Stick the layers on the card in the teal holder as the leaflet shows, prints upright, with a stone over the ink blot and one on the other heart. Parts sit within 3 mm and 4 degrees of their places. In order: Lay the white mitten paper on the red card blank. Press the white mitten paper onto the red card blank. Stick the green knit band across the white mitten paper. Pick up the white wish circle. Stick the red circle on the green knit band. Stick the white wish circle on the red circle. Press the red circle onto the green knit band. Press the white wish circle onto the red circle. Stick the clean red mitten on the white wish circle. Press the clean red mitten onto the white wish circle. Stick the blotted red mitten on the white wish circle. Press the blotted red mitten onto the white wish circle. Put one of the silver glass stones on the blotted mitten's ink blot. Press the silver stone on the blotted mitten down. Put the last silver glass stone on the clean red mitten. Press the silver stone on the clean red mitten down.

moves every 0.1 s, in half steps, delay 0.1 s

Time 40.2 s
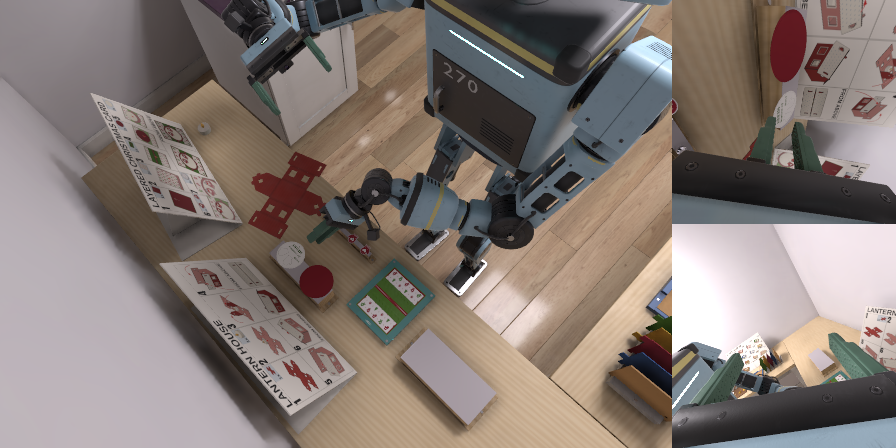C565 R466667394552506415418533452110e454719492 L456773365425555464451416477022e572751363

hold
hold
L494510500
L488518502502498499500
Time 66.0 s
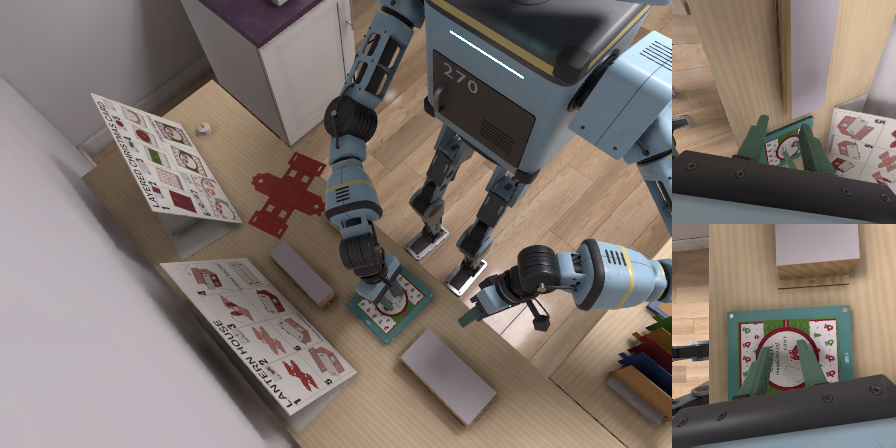C565 R506789329535590474439500421034e485726419 L546767310452585477423447464040e650718319

R501510502
R501510502
hold
hold
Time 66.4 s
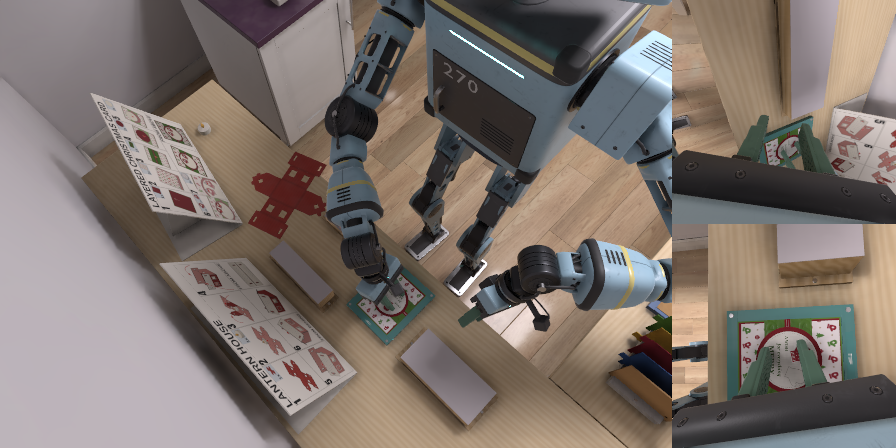C565 R506790329535590473439499421034e486727419 L546767310452585477423447464040e650718319

hold
hold
R501498502
R501488502502500499506
R496470506
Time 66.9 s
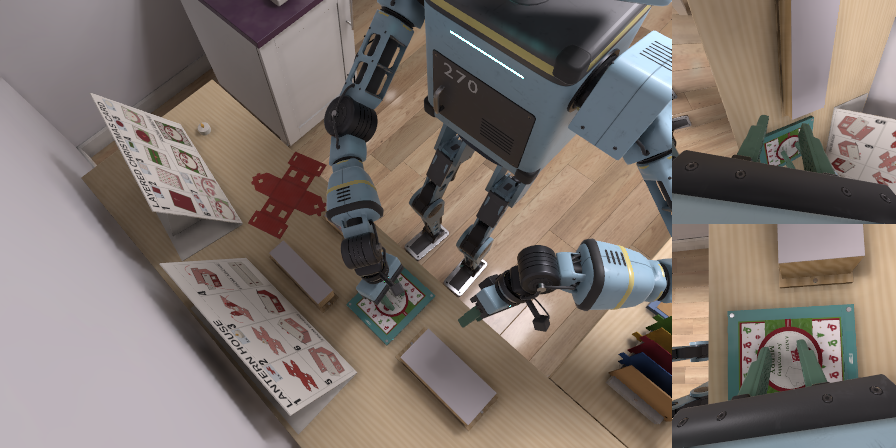C565 R507789329535590474439500420036e485727419 L546767310452585477423447464040e650718319

R490454514502502499500
R481448532500504500500e459500535
R470452548500506500500e449506554
R459464565502508499500e442508566
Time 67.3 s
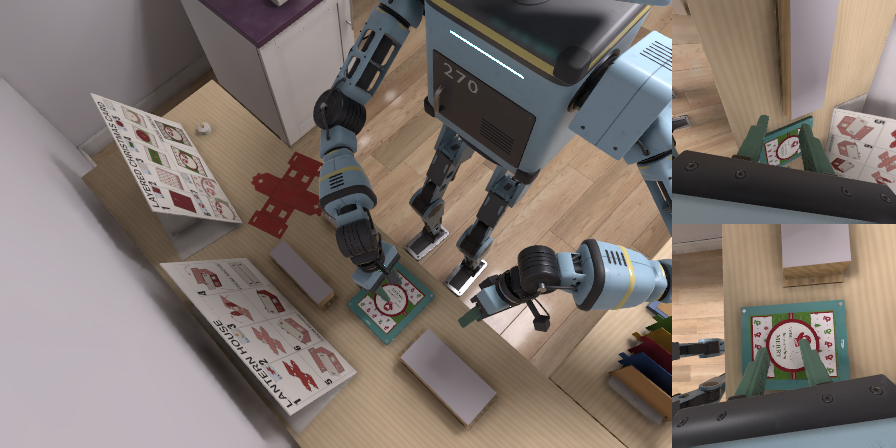C565 R502778335534590473437500422040e476726427 L546767310452585477423447464040e650718319

R452474576502508499500
R450484581500508500500
R451494580500510500500
R451506580502510499500
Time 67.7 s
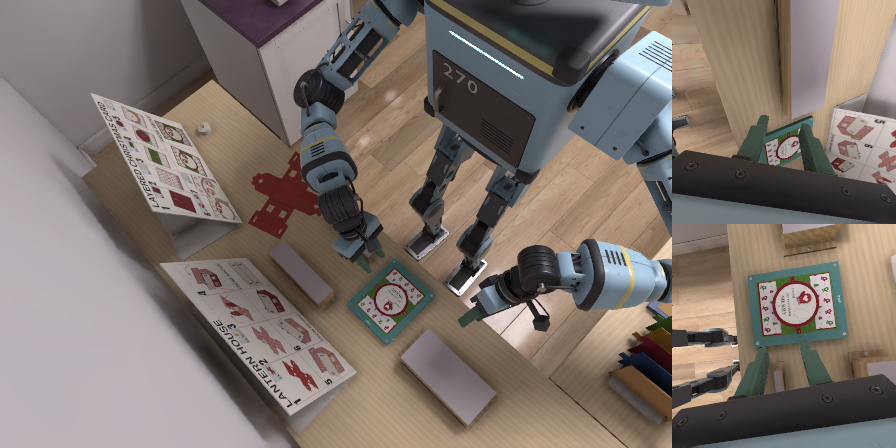C565 R492774353531590470431499427040e464728445 L546767310452585477423447464040e650718319

R454514575501508497500
R461522564501506497500
R471528550502506499500
R479530532
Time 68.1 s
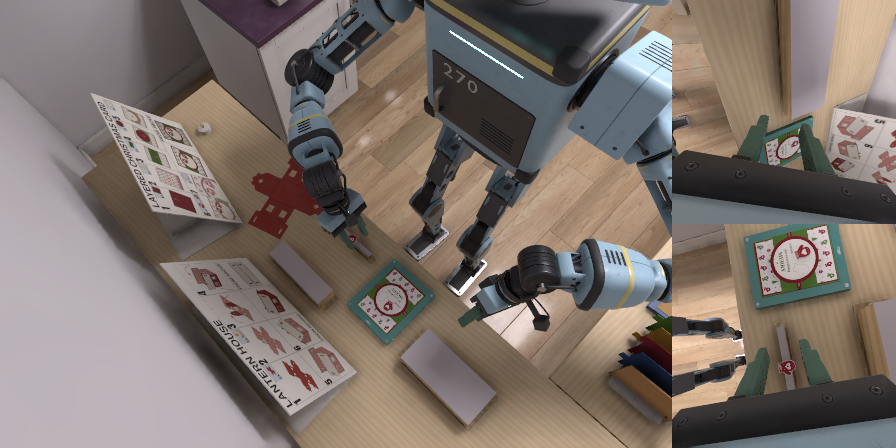C565 R483778367530590469427501431040e459729460 L546767310452585477423447464040e650718319

R489528517
R496518508
hold
hold
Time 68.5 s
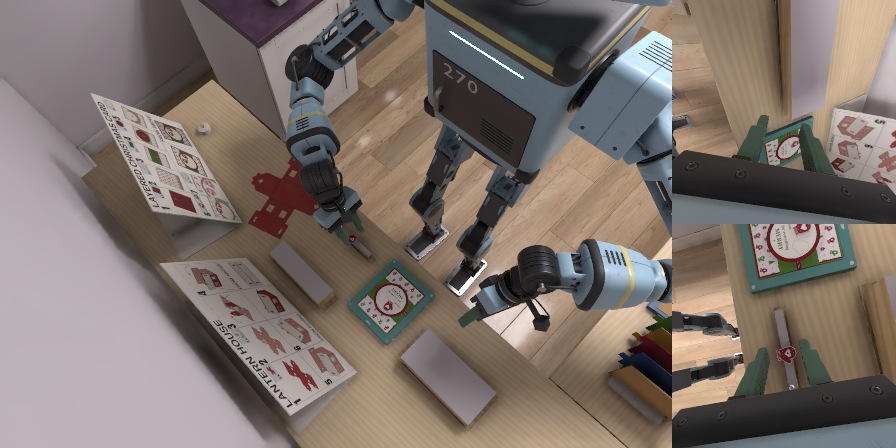C565 R482782370530590469427501431040e460730463 L546767310452585477423447464040e650718319

hold
R499508498498502501500
R499516498
R500520500500502500500
R500518500
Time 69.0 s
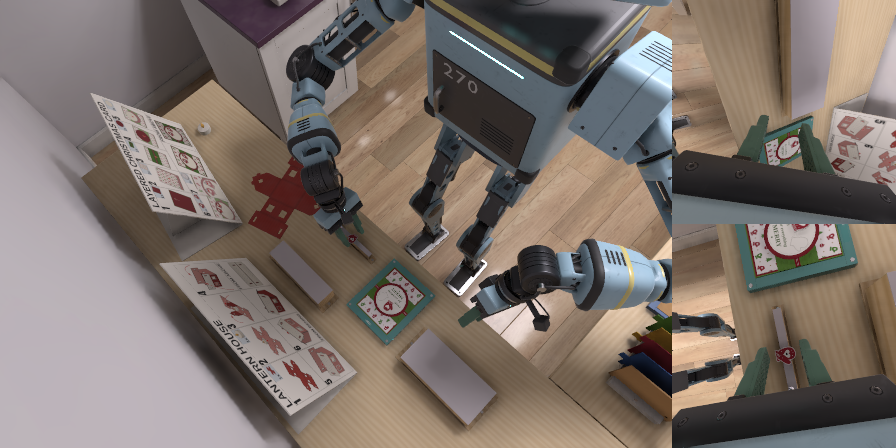C565 R481785369529590468426500432040e460731463 L546767310452585477423447464040e650718319

R500516500
R500510500
R500506500
hold
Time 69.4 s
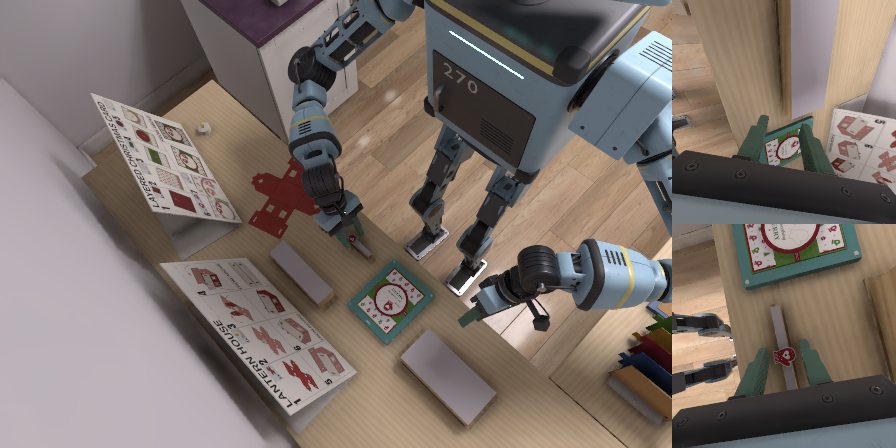C565 R481787369529590468426500432040e461732463 L546767310452585477423447464040e650718319

hold
R500500500500500500497
R500500500500500500496
R500500500500500500497
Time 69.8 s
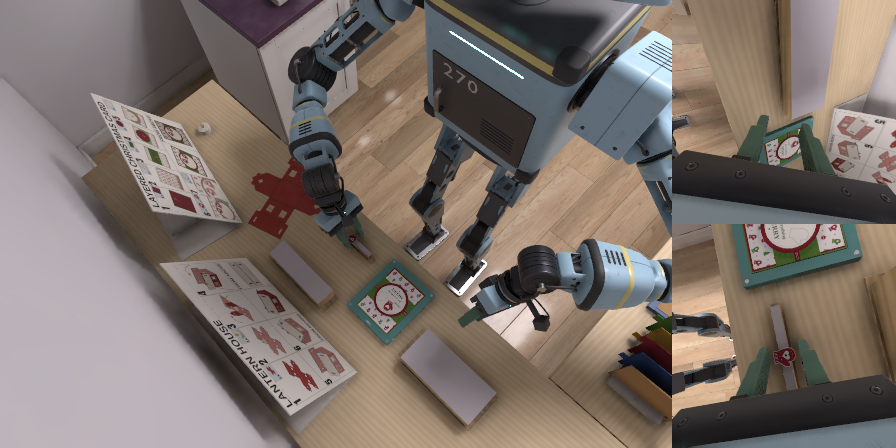C565 R481787369529590468426500432036e461732463 L546767310452585477423447464040e650718319

hold
R500500500500500500497
hold
R500500500500500500497
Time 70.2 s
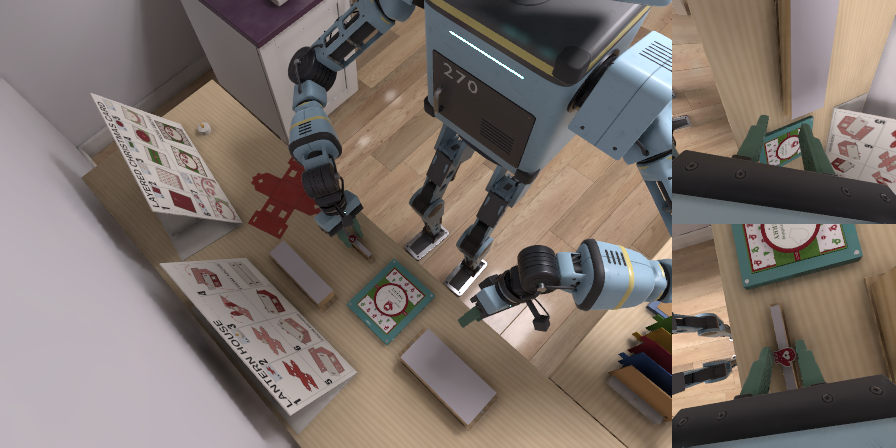C565 R481787369529590468426500432031e461732463 L546767310452585477423447464040e650718319

hold
R500500500498502501497
hold
R498500501500500500500
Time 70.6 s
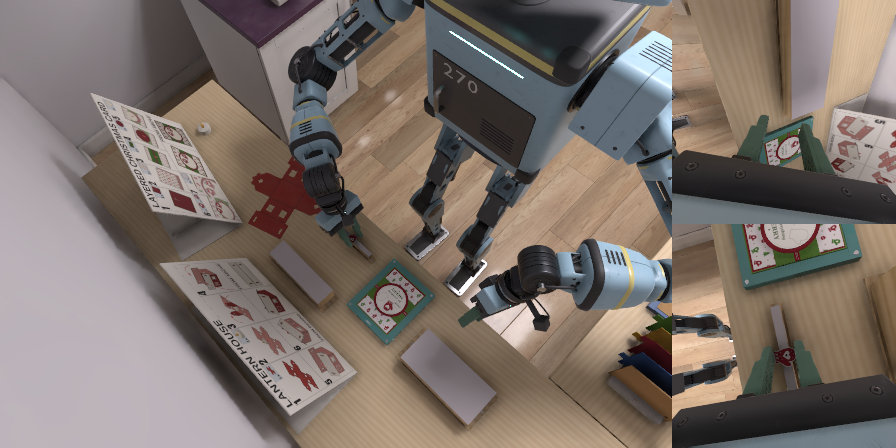C565 R482787369529590467426499433027e461732464 L546767310452585477423447464040e650718319

hold
hold
hold
R500492500
R501484497
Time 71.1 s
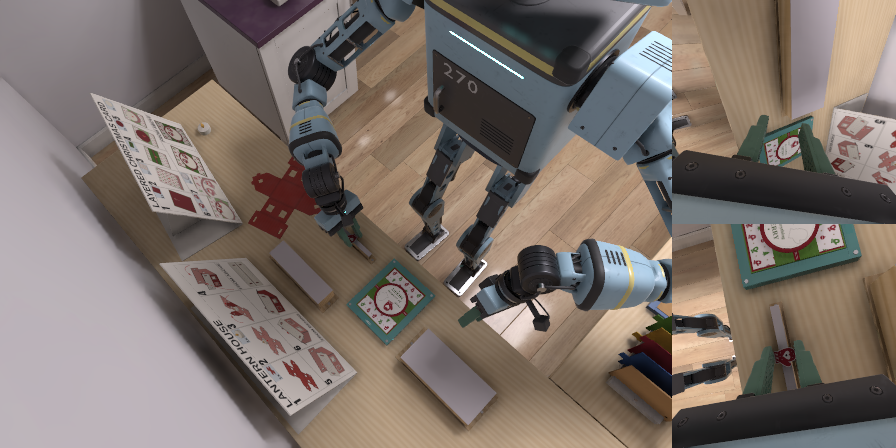C565 R481787370529590468426500433027e461732464 L546767310452585477423447464040e650718319

R505472490500502500500
R510462480500504500500
R520460459501510502500
R529464437500518500500
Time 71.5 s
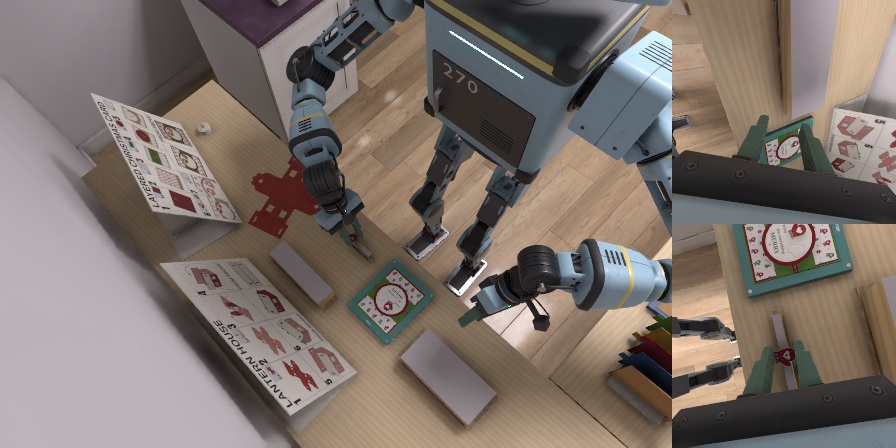C565 R483780366528590467424499435027e461730459 L546767310452585477423447464040e650718319

R537474417500526500500
R540484408500530500500
R543498405500530500500
R542510407500530500500
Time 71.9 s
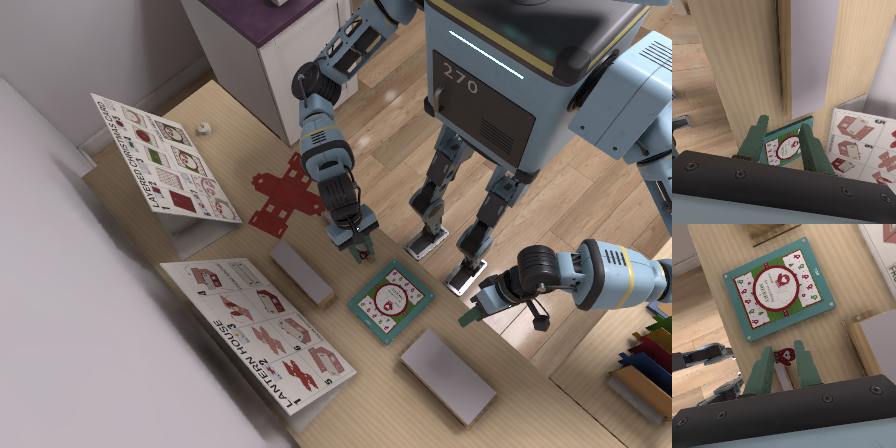C565 R491776348521590463413500451027e468730441 L546767310452585477423447464040e649718319

R535526423498526501500
R527536438498520501500
R517540463498512501500
R507536483498506501500
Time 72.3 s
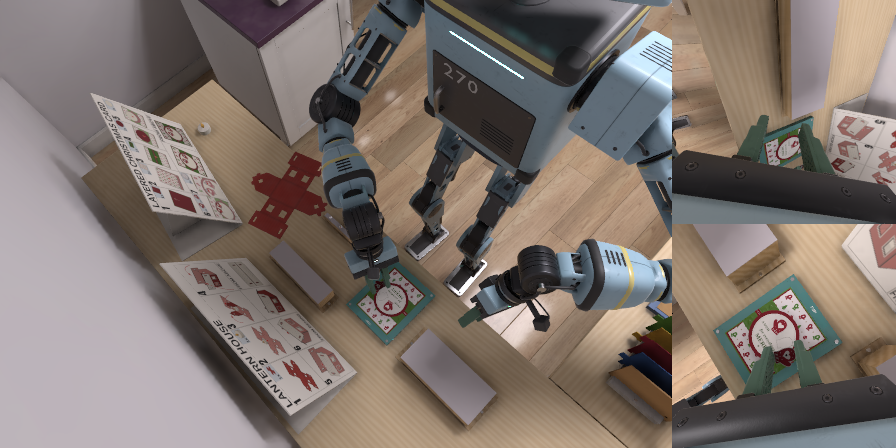C565 R498782332515590460406500467027e479732429 L546767310452585477423447464040e649718319

R501522496
hold
hold
hold
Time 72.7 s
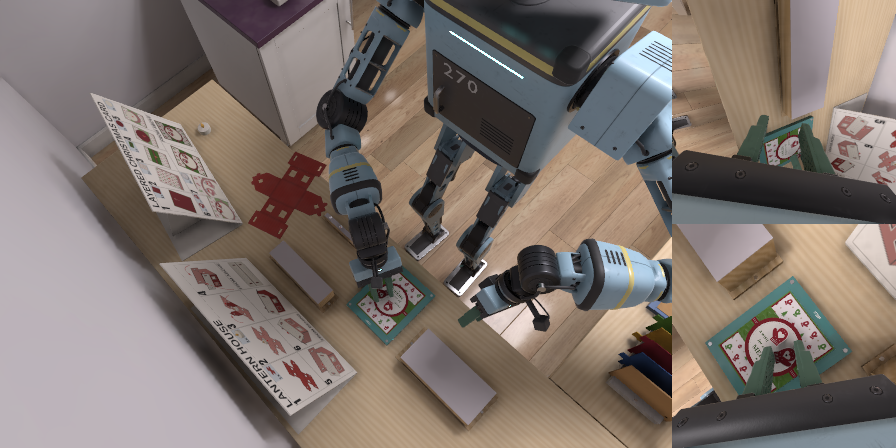C565 R499785331514590459405500468027e480732429 L546767310452585477423447464040e650718319

R500508500
R501516502
R501518502503500501500
R501516502
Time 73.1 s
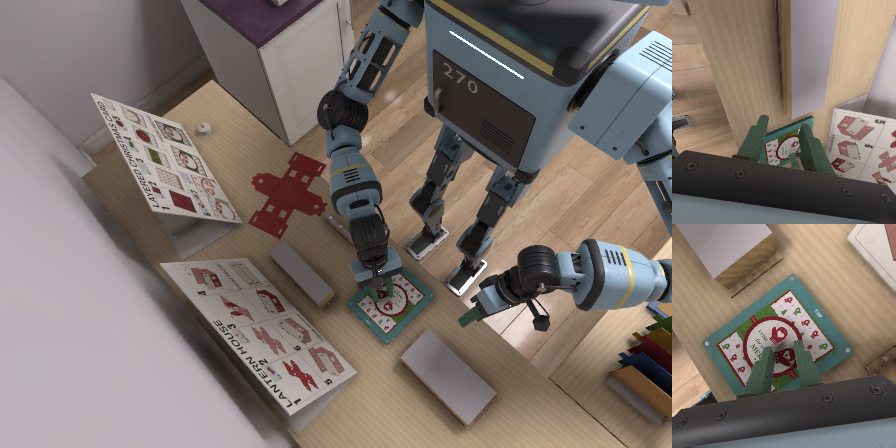C565 R499788331513590459405500469027e481733429 L546767310452585477423447464040e650718319

R502512499
R500510500500498500507
hold
hold
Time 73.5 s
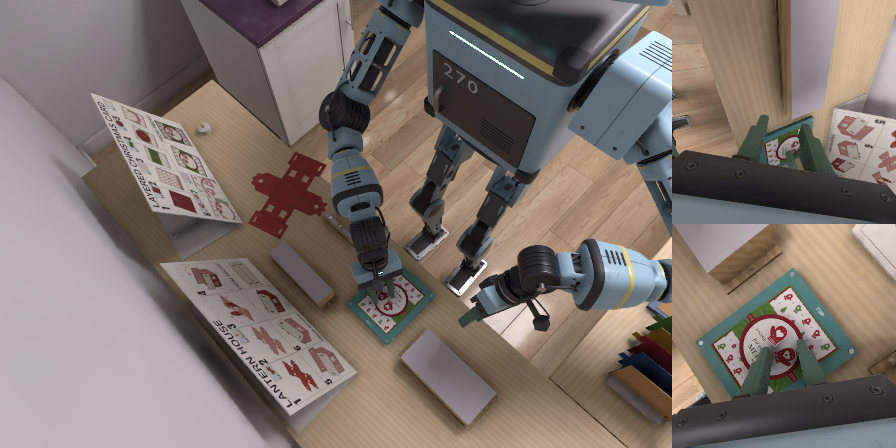C565 R499790331513591460405500468034e481733429 L546767310452585477423447464040e650718319

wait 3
R501494502
R503488501
R510486503
R515490507
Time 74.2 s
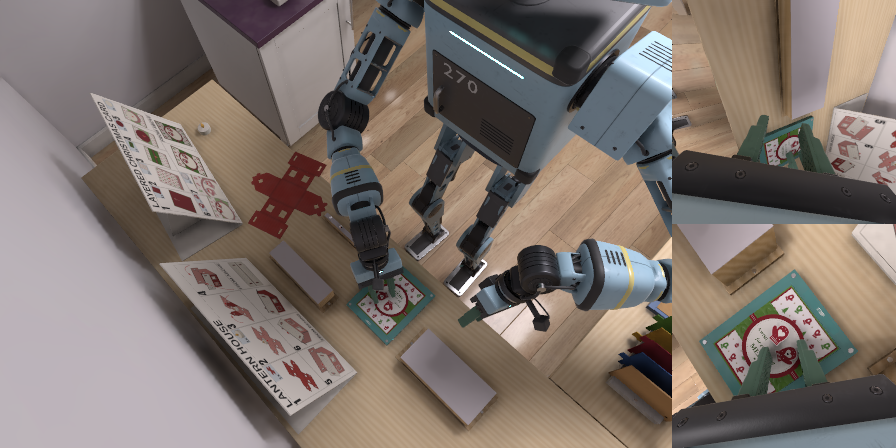C565 R500788331513591460405500468034e481733429 L546767310452585477423447464040e650718319

R518498509
R517506507
R512510504
R507510502
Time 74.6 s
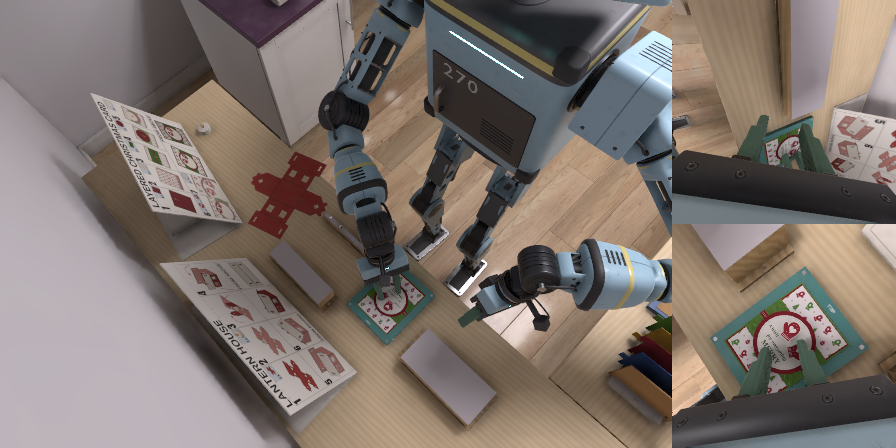C565 R503789333513591460405500468034e481734430 L546767310452585477423447464040e650718319

R502510499
R500508500
hold
hold
R500498500
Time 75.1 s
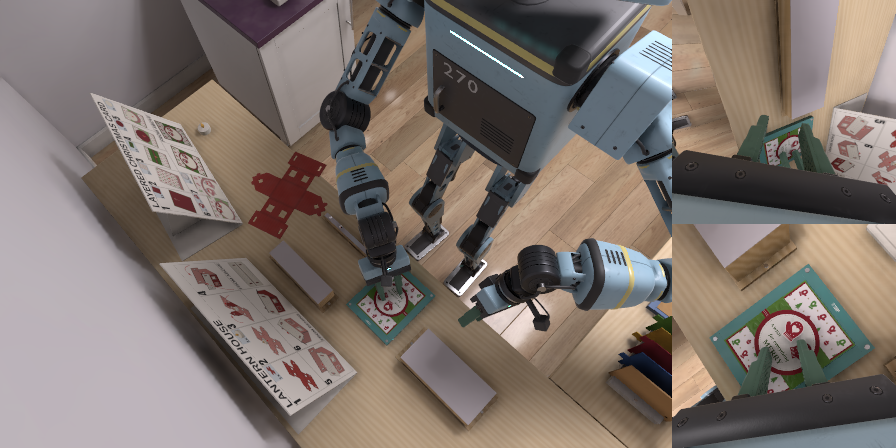C565 R504790333513590459405499468034e481735430 L546767310452585477423447464040e650718319

R498486501502500499487
R494466506e490498508
R487450517500502500500e479496518
R475450538e464494536
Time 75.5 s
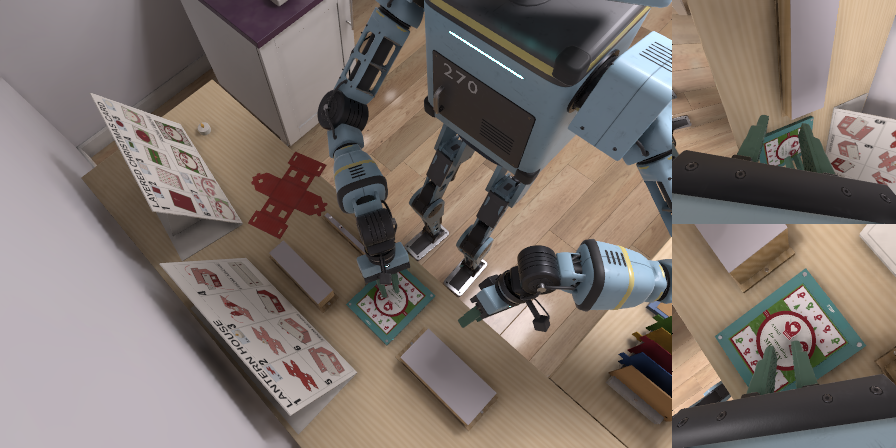C565 R502783335513591460405500468021e479734432 L546767310452585477423447464040e650718319

R460452556499504498500
R449464573499504498500
R446476582502504499500
R443486585502506499500
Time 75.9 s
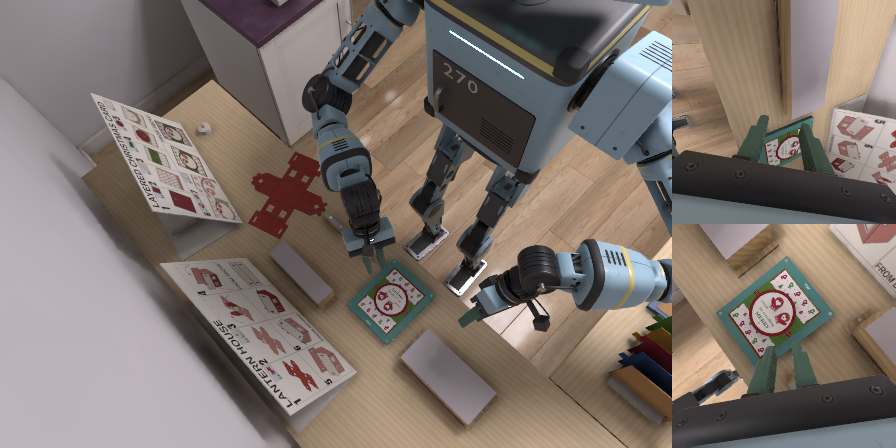C565 R492774350512591459404500471021e468733446 L546767310452585477423447464040e650718319

R442494583
R443504585502504499500
R443512581500506500500
R451520572500504500500
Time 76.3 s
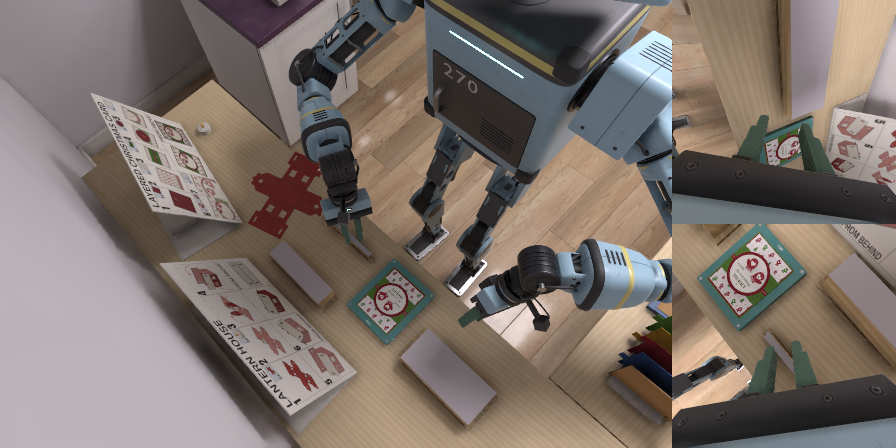C565 R479775368510590459403500475021e461732466 L546767310452585477423447464040e650718319

R459526559502502499500
R473530537
R486530520500502500500
R494520508
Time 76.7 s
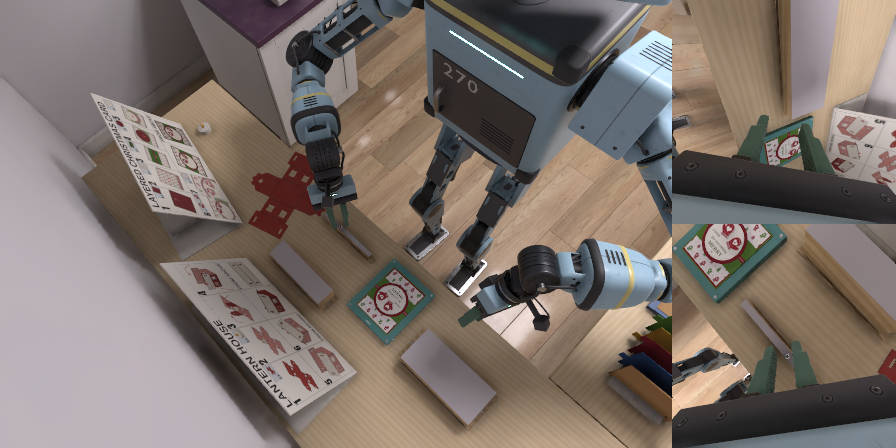C565 R473781378510591459403500477021e460732477 L546767310452585477423447464040e650718319

R499506503
hold
hold
R503508501500500500497
R504518501500500500496
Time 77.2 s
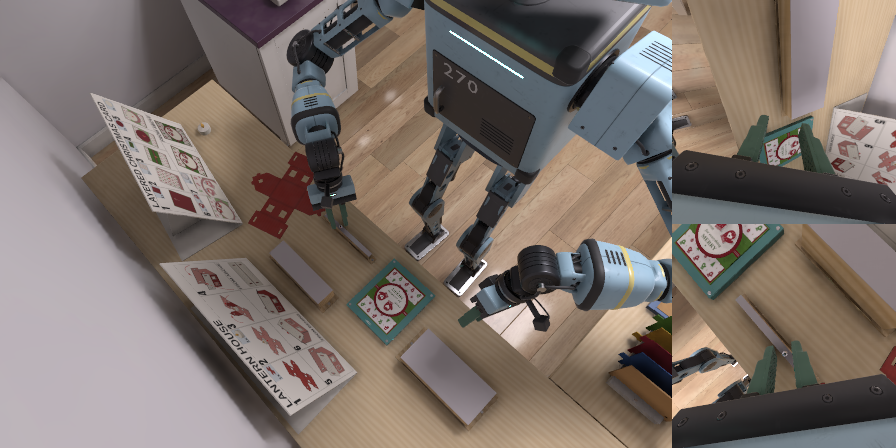C565 R473782378509591459403500477020e460732477 L546767310452585477423447464040e650718319

R503522501
R501518502
R500514500
R502510499
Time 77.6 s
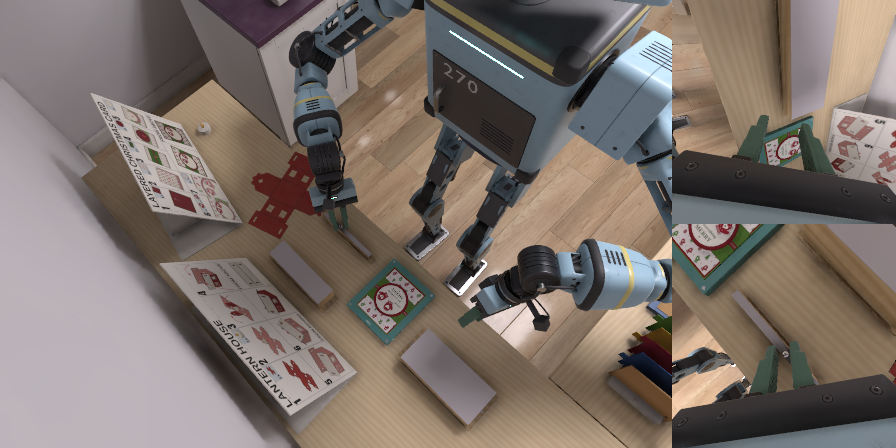C565 R473786378509591459403500477017e461734477 L546767310452585477423447464040e649718319

R502506499
hold
hold
R500500500502500499497
R500500500502500499496
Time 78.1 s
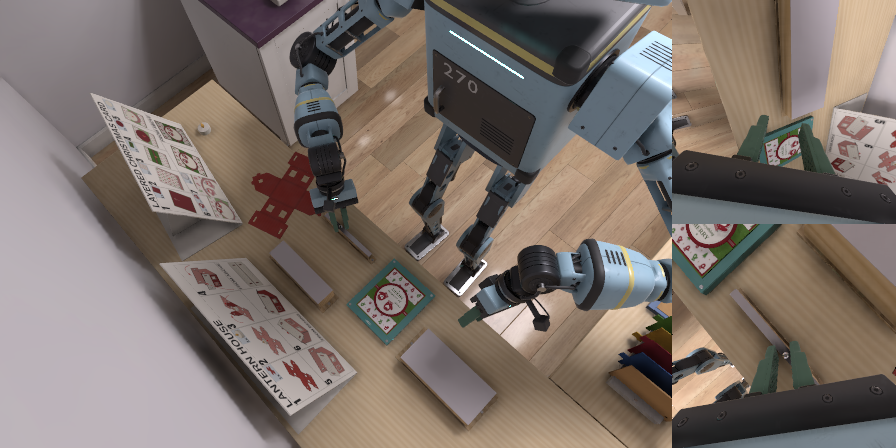C565 R473787378509591459403500477017e461734477 L546767310452585477423447464040e650718319

R500500500500500500497
hold
R500500500500500500497
hold
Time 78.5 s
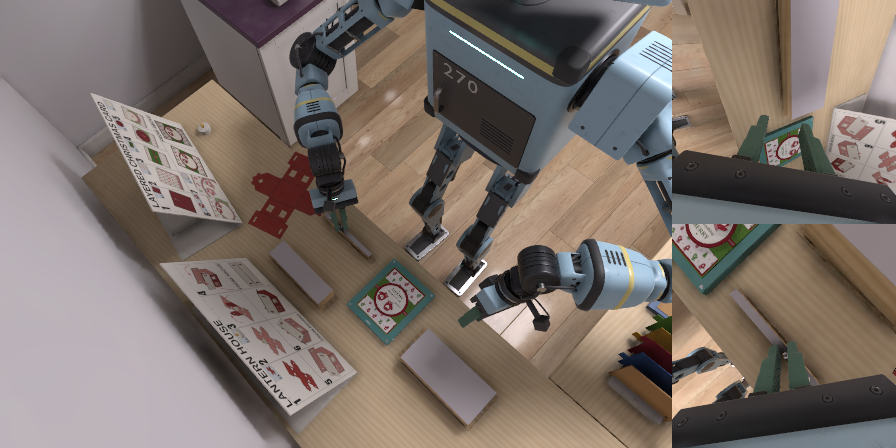C565 R473787378509591459403500477008e461734477 L546767310452585477423447464040e650718319

hold
hold
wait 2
R500494500
R500486500
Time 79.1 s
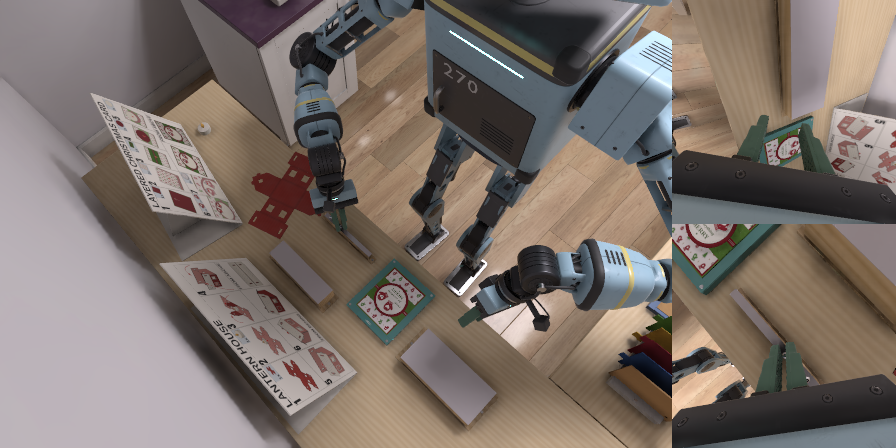C565 R473786378510591459403500477007e461734477 L546767310452585477423447464040e650718319

R504474492
R510464480
R521462457
R534466438
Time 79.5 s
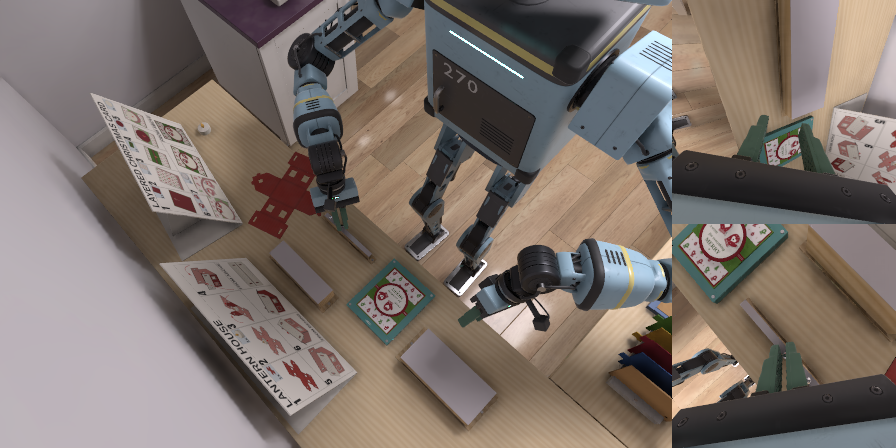C565 R476779373510591459403500477007e460733472 L546767310452585477423447464040e649718319

R541474422
R546480412500502500500
R549490409
R549498409
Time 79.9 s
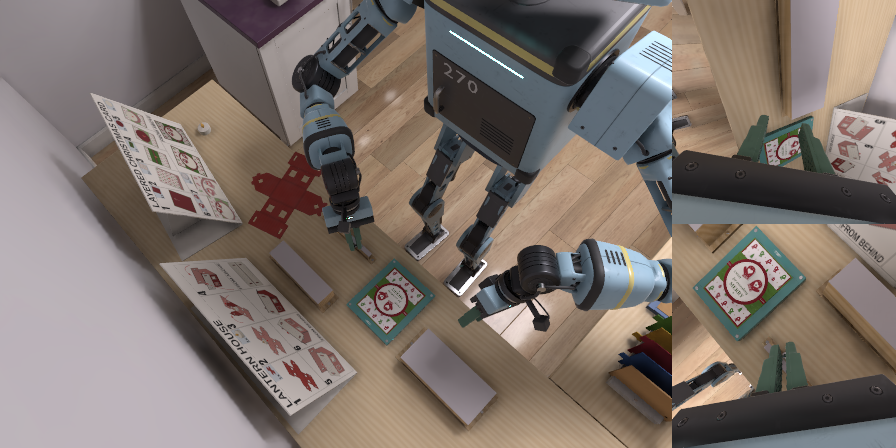C565 R486775355510591459403501478007e466733452 L546767310452585477423447464040e649718319

R549506409
R547516414
R540524427
R531534443498502501500
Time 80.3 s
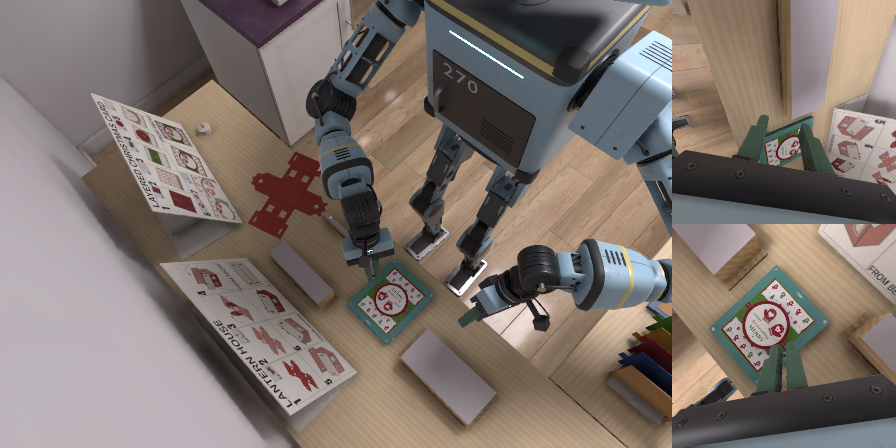C565 R496779336510591460403501478007e476732433 L546767310452585477423447464040e649718319

R519536464
R509534482
R502522493
hold
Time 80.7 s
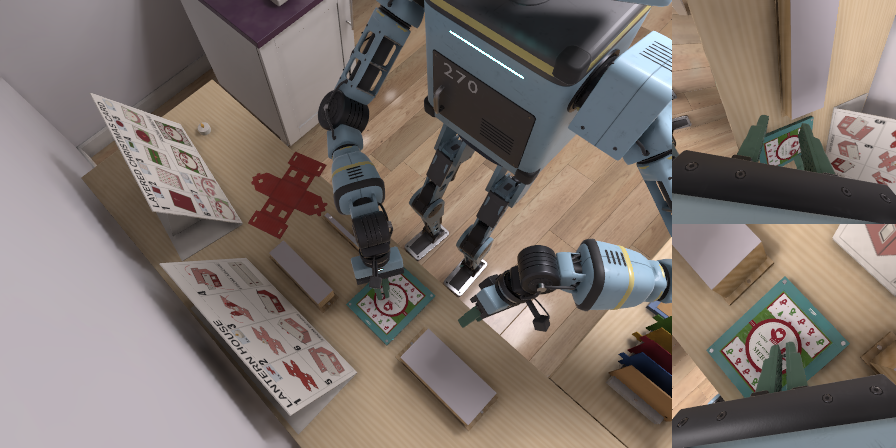C565 R498785331509591459402500479007e481733429 L546767310452585477423447464040e649718319

hold
R499506503
R499514503498500501500
R501516502
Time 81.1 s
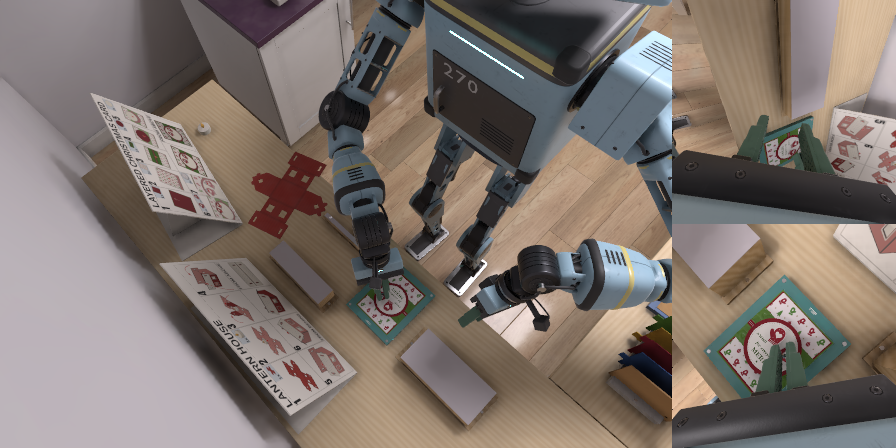C565 R498787331509590458402500478007e481734429 L546767310452585477423447464040e650718319

R500514500
R500510500
R500508500500500500507
hold
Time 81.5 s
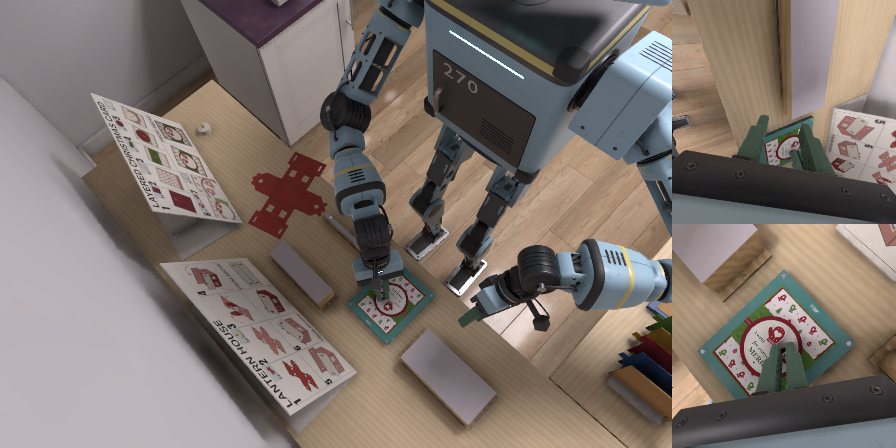C565 R498789331509590458402500479013e482735430 L546767310452585477423447464040e650718319

hold
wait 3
R500494500
R500488500
R504486501
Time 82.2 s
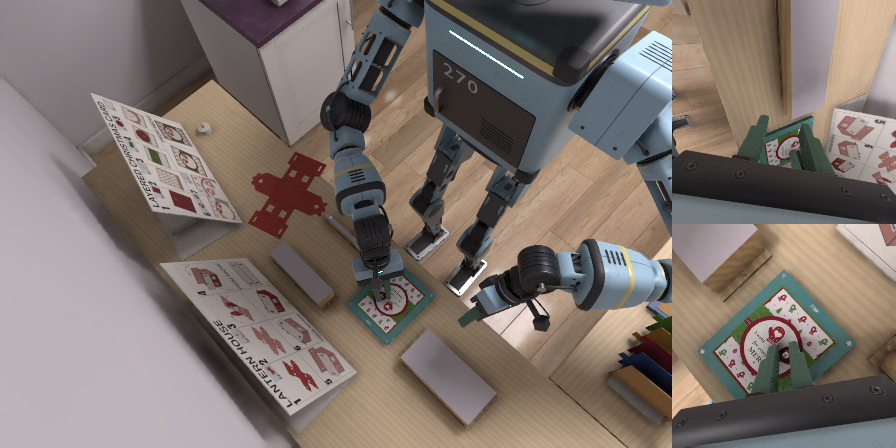C565 R498788331509590458402500478014e482734430 L546767310452585477423447464040e650718319

R509490501
R511496502
R514504504
R510510503
